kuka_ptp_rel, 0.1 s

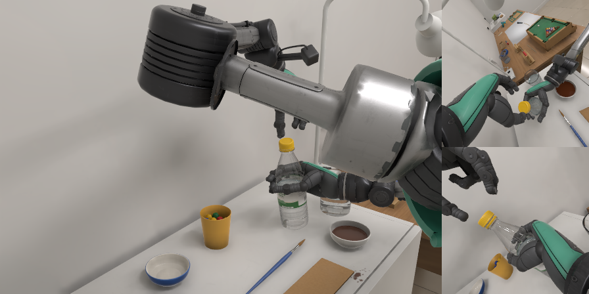R joints 63 -4 -88 55 -122 -10 -98, 522 304 115, -17 97 -18, 98 18 9, 17, tips 16 27 123, 21 64 124, 4 54 122, -12 64 121, -27 85 109. L joints -39 114 45 100 120 -50 -24, 523 274 245, 0 0 -100, -71 70 0, 52, tips 15 -12 124, 24 -79 125, 6 -79 125, -10 -40 66, -21 -39 59. Torso joints 260. Camera -345 477 548, 93 -6 -36, -7 -100 -2

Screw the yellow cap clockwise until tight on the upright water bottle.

R: PTP_REL {A1 0.06, A2 -0.06, A3 -0.10, A4 -0.12, A5 0.00, A6 -0.06, A7 0.12}
R: GRIP(2.7)
R: SET_thumb({thumb_x 0.1, thumb_y 1.5, thumb_z -0.9})
R: SET_index({index_x 0.4, index_y -1.2, index_z -0.1})
R: SET_middle({middle_x 0.0, middle_y -1.0, middle_z 0.6})
R: SET_ring({ring_x 0.2, ring_y -0.9, ring_z 0.4})
L: PTP_REL {A1 0.67, A2 0.03, A3 -0.73, A4 0.59, A5 -1.46, A6 0.56, A7 2.90}
L: GRIP(50.4)
